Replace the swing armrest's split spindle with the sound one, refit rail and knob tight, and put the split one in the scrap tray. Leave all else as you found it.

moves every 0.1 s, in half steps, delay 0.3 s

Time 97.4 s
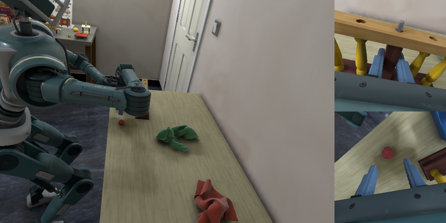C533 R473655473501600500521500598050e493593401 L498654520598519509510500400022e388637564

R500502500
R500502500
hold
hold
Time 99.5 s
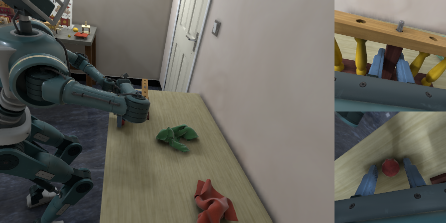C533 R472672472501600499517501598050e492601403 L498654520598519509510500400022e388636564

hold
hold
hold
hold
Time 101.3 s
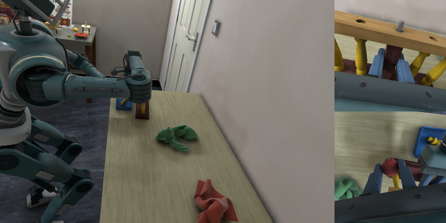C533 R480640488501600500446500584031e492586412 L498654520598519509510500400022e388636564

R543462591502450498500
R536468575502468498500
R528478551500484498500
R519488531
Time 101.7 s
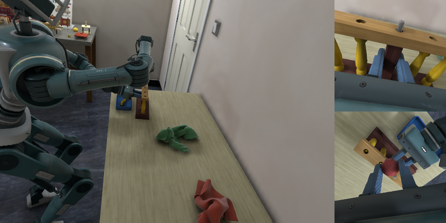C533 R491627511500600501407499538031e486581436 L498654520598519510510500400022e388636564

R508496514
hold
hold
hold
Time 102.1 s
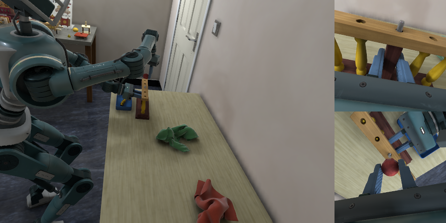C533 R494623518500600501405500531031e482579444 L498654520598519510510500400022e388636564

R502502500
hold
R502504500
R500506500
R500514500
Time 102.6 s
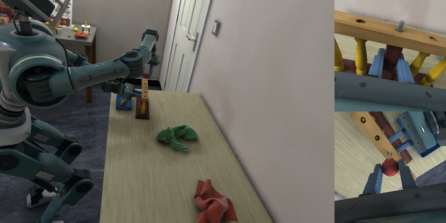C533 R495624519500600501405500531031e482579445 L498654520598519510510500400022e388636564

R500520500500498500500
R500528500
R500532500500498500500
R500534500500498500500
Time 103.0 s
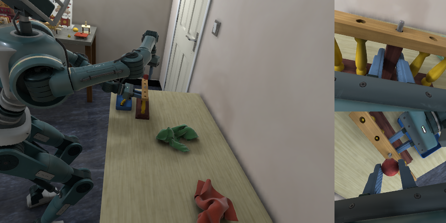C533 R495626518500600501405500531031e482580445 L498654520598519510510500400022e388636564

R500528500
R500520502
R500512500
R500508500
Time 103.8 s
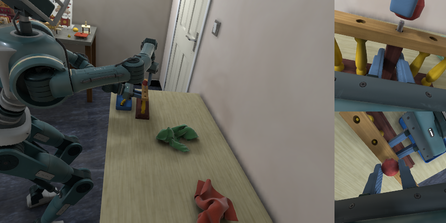C533 R494634518500600501405500530031e483585444 L498654520598519510510500400022e388636564

R502500502
R502504502
R502508502
R500512500
R500512500
R502512500
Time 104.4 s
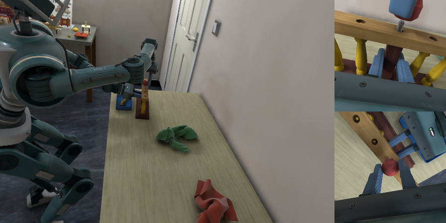C533 R495635519500600501405500530031e483585444 L498654520598519510510500400022e388636564

R502512500
R500512500
R500512500
R500516500
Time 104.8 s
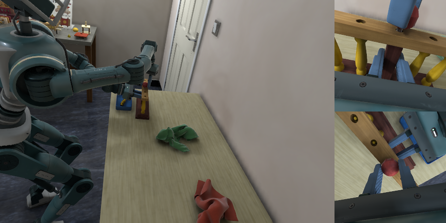C533 R495637519500600501405500530031e483586444 L498654520598519510510500400022e388636564

R500500500
hold
hold
hold
hold
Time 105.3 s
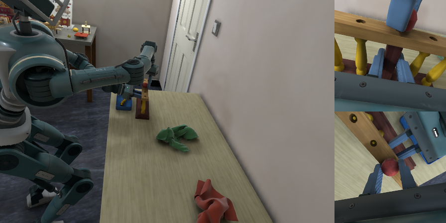C533 R495638519501600501405500530031e483586444 L498654520598518510510500400022e388636564

hold
R500502500500530500500
R500502500500562502500
R500504500500592502500
R500504500500612502500
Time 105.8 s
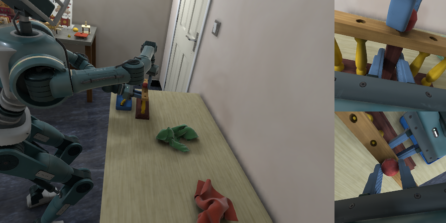C533 R495638519501600501407500536031e483586444 L498654520598518510510500400022e388636564

R500504500502622502500
R500504500502624502500
R500504502502624502500
R500504502502624502500
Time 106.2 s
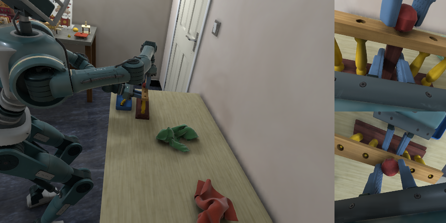C533 R495638519501600500447500585031e483586444 L498654520598518510510501400022e388636564

R500504502504624502500
R500504502504626502500
R500504502502626502500
R500504502502624500500
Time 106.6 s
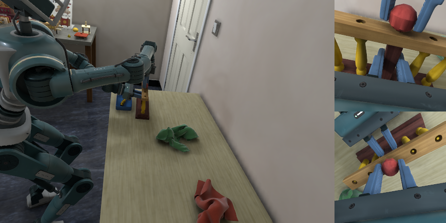C533 R495638519501600500542500591031e483585445 L498654520598518510510501400022e388636564

R500504502502624500500
R500504502502624502500
R500504502502626500500
R500504502502624500500e500490496
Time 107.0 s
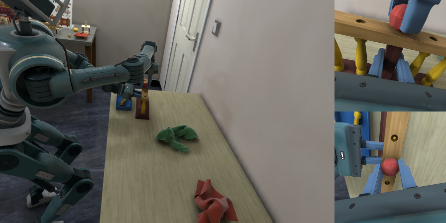C533 R495638519501600500594499535031e483585445 L498654520598518510510501400022e388636564

R500504502502624502500
R502504502502624502500
R502504500502624502500
R502504500502624502500
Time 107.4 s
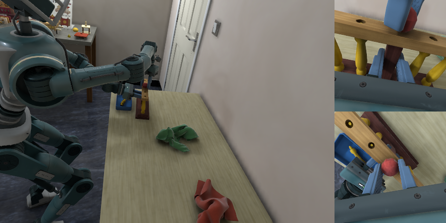C533 R495638519501600500580500440031e483583445 L498654520598518510510501400022e388636564

R500504500502626502500
R500504500502626502500
R500504500502624502500
R500504500502624502500
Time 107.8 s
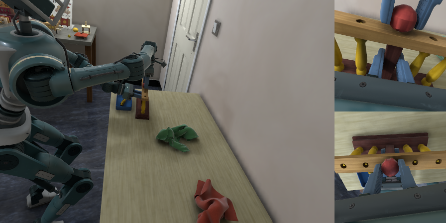C533 R495638519501600500515500401031e483582445 L498654520598518510510501400022e388636564

R500504500502626500500
R500504500502622500500
R500504500502604500500
R500504500502582500500e498486500
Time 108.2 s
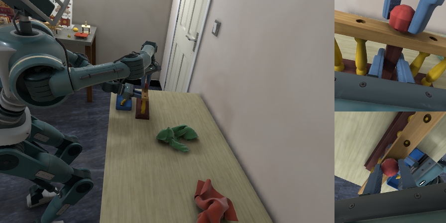C533 R495638519500600500433500426031e482581445 L498654520598518510510501400022e388636564

R500504500502548500500
hold
R500504500500502500500
hold
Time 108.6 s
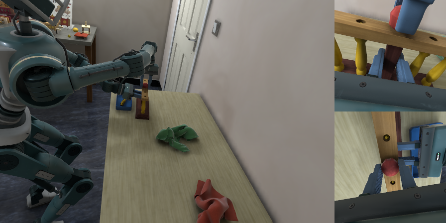C533 R495638519500600501401501485031e482579445 L498654520598518510510501400022e388636564

hold
R500500500500500500500
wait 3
R500500500500500500512
hold
hold
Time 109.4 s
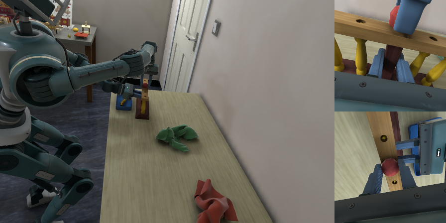C533 R495638519500600501401501489031e482578444 L498654520598518510510501400022e388636564

hold
R502500502500496500500
R502502500500474500500
R500504500500446500500
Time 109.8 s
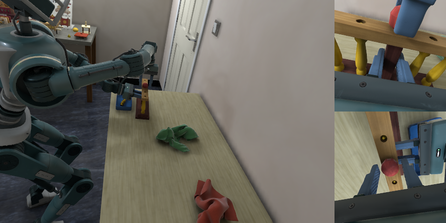C533 R495638519500600501401501489043e482578444 L498654520598518510510501400022e388636564

R500502500500414498500
R500500502500392498500
R500500502500380498500
R500500500498376500500
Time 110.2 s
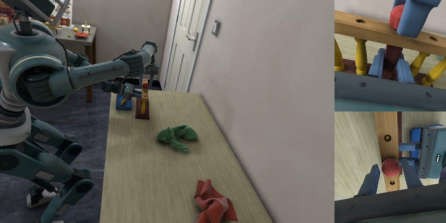C533 R495638519500600501407501464043e482579444 L498654520598518510510501400022e388636564

R500500500498376498500
R500500502500376498500
R500500500500374498500
R502500500500374500500
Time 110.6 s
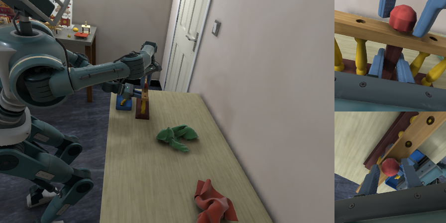C533 R495638519500600501456501410043e483581444 L498654520598518510510501400022e388636564

R500500500500376500500
R500502500500376498500
R500500500500376498500
R502500500498376498500
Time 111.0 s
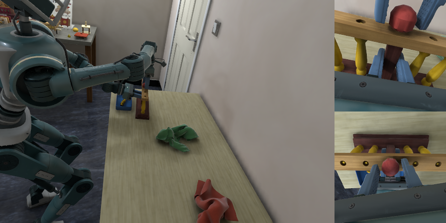C533 R495638519500600501552501415043e483583444 L498654520598518510510501400022e388636564

R500500502500376498500
R500502502500376498500
R500502500500376500500
R500500500498376500500
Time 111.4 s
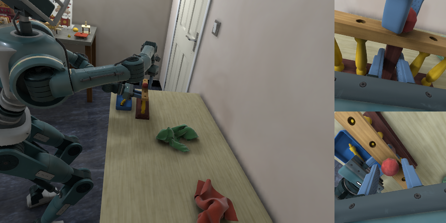C533 R495638519501600501599499486043e483584444 L498654520598518510510501400022e388636564

R502500500500376498500
R500500500500376498500
R500500500500376498500
R500500500498374498500
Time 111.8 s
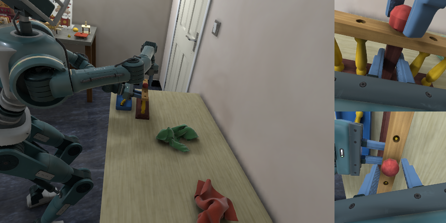C533 R495638519500600501580499560043e483585444 L498654520598518510510501400022e388636564

R502502500498374498500
R500502500498376500500
R500500500500376500500
R500500502500378500500
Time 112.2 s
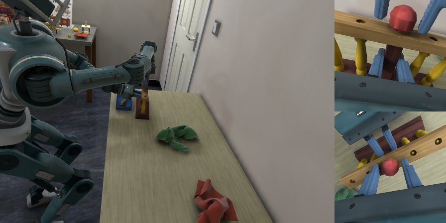C533 R495638519501600501504499600043e483586444 L498654520598518510510501400022e388636564

R502500500500392498500
R500500500500412498460
R500500500500446500460
R500502500500478500460
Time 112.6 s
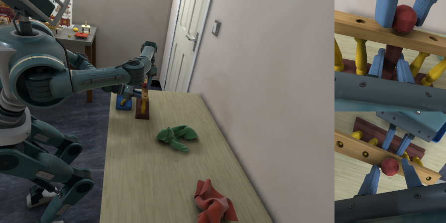C533 R495638519500600501425499566043e483587444 L498654520598518510510501400022e388636564

R500500502500496500467
R500500500500502500500
R500500500500524500500
R500502500500554500500
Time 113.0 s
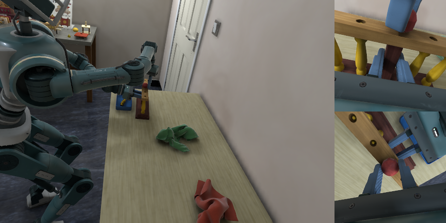C533 R495638519500600501404500529031e484587444 L498654520598518510510501400022e388636564

R500502500500586500500
R500502500500608502500
R500502500500620502500e498488504
R500502500500624502500
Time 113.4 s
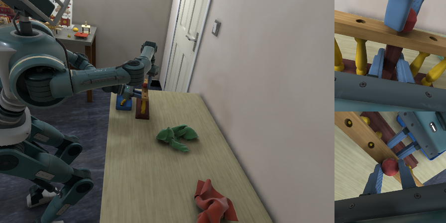C533 R495638519501600501411500546030e484587444 L498654520598518510510501400022e388636564

R500502502502626502500
R500502502502626502500
R500502502502624502500
R500502502502624502500
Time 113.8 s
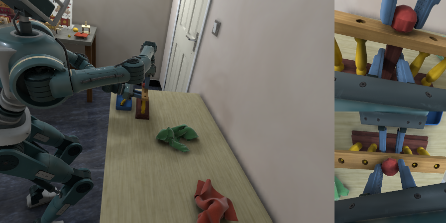C533 R495638519501600500484500599030e483585444 L498654520598518510510501400022e388637564

R500502502502624502500
R500502502504624502500
R500502502502624500500
R500502502502624500500
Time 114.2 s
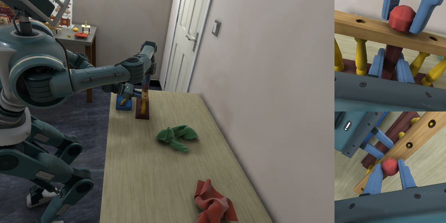C533 R495638519501600500566500575030e483585445 L498654520598518510510501400022e388637564

R500502502502626500500
R500502502502626502500
R500502502502624502500
R500502502502624502500
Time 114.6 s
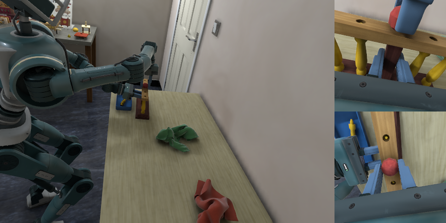C533 R495638519501600500600499507030e483584445 L498654520598518510510501400022e388637564

R500502502502624502500
R500502502502624502500
R500502502502624502500
R502502502502626502500
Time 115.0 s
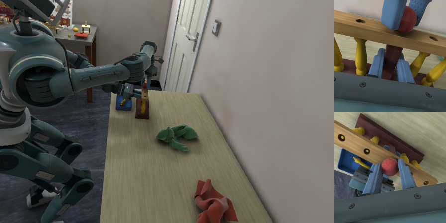C533 R495638519501600500568500427030e483583445 L498654520598518510510501400022e388637564

R502502502504624502500
R502502500504624502500
R502502500504624500500
R502502500502624500500e498482500
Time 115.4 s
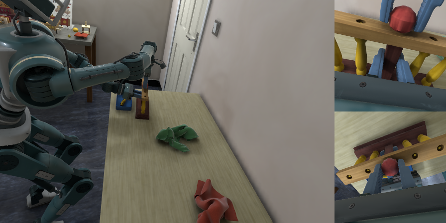C533 R495638519501600500486500401030e482582445 L498654520598518510510501400022e388637564

R502502500502608500500
R502502500502588500500
R502502500500556500500
hold
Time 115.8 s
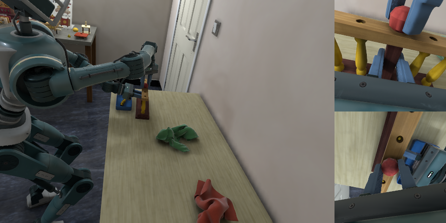C533 R495638519500600501410500457030e482579445 L498654520598518510510501400022e388637564

hold
hold
R500502500500500500512
hold
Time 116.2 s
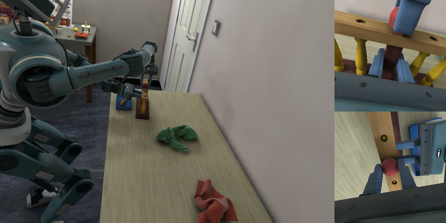C533 R495638519500600501401500488030e482579445 L498654520598518510510501400022e388636564

hold
hold
R500500500500488500500
R500500500500462500500
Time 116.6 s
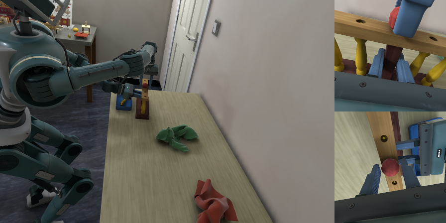C533 R495638519500600501401500488042e482579445 L498654520598518510510501400022e388636564

R500500500500430498500
R500500502500402498500
R500500502500384498500
R500500500498378498500
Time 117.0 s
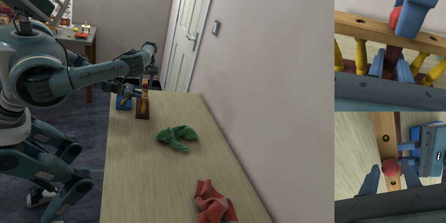C533 R495638519500600501404501471042e482579444 L498654520598518510510501400022e388636564

R500500500498376498500
R500500500500374500500
R500500500500374500500
R502502500500376498500
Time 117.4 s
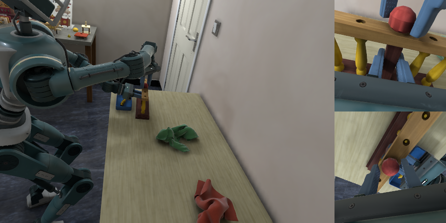C533 R495638519501600501446501416042e482581444 L498654520598518510510501400022e388636564

R500502502500376498500
R500502500498376498500
R500500500498376498500
R502500500500376500500
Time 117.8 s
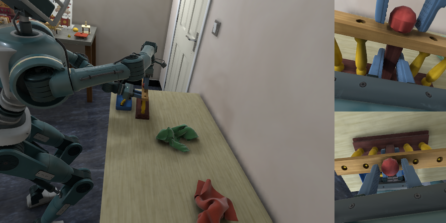C533 R495638519501600501542501409042e483583444 L498654520598518510510501400022e388636564

R502500500500376500500
R502500500500376498500
R500500500500374498500
R500500500500374498500
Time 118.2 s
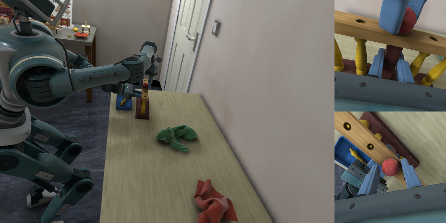C533 R495638519500600501597500475042e483584444 L498654520598518510510501400022e388636564

R500502500498376500500
R500500500498376500500
R500500502500376498500
R500500502500376498500
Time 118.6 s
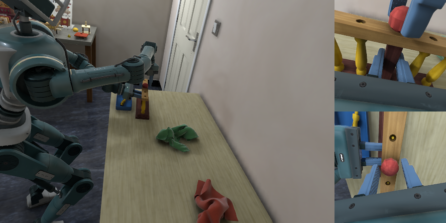C533 R495638519501600501586499551042e483585444 L498654520598518510510501400022e388636564

R500502500500376498500
R500500500498374500500
R500500500498376500500
R500500500500376498500
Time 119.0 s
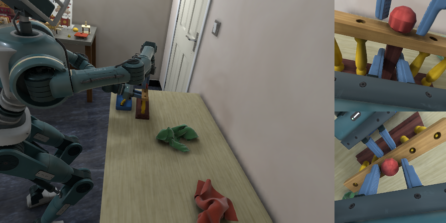C533 R495638519501600501516499599042e483586444 L498654520598518510510501400022e388636564

R500502500500382498500
R502500500500402498500
R500500500498428500460
R500500500500462500460
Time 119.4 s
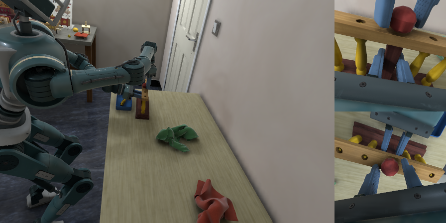C533 R495638519501600501425500567042e484587444 L498654520598518510510501400022e388636564

R500502502500488500460
R502500500500500500467
hold
hold
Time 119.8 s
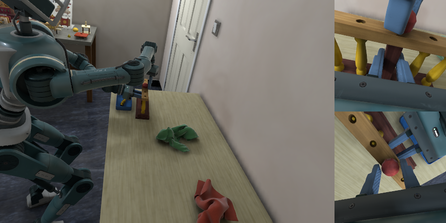C533 R495638519501600501405500530033e483587444 L498654520598518510510501400022e388636564

R500500500500512500500
R500500500500538500500
R500500500500570502500
R500500500500598502500
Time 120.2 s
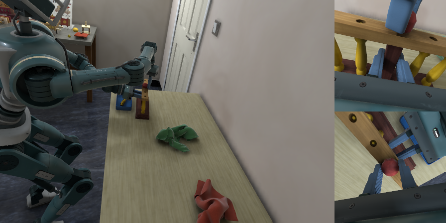C533 R495638519501600501405500530031e484587444 L498654520598518510510501400022e388636564

R500500500500616502500
R500500500502622502500e500488502
R500500500502624502500
R500500500502624502500
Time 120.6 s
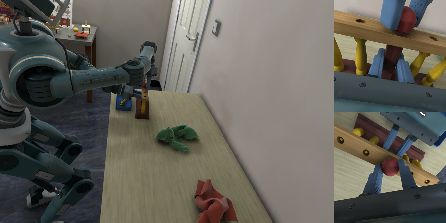C533 R495638519501600501434500575031e483587444 L498654520598518510510501400022e388636564

R500500500504624502500
R500500502504624502500
R500500502504626502500
R500500500502626500500
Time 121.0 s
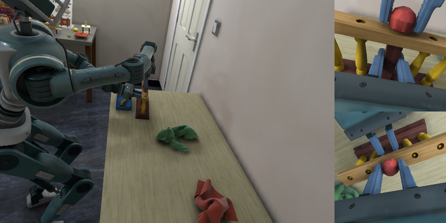C533 R495638519501600500528500596031e483585445 L498654520598518510510501400022e388636564

R500500500502624500500
R500500500502624500500
R500500500502624500500
R500500500502624500500
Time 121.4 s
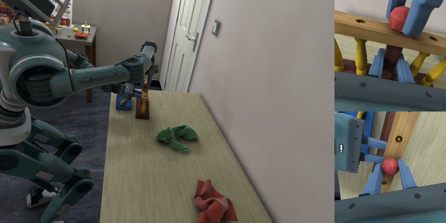C533 R495638519501600500587500549031e483585445 L498654520598518510510501400022e388636564

R500502500502624500500
R500502500502624502500
R500502500502626502500
R500500500502626502500
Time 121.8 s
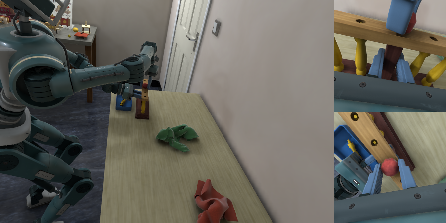C533 R495638519501600500593499463031e483584444 L498654520598518510510501400022e388636564

R500500500502624502500
R500500500502624502500
R500500502504624502500
R500502500504624502500
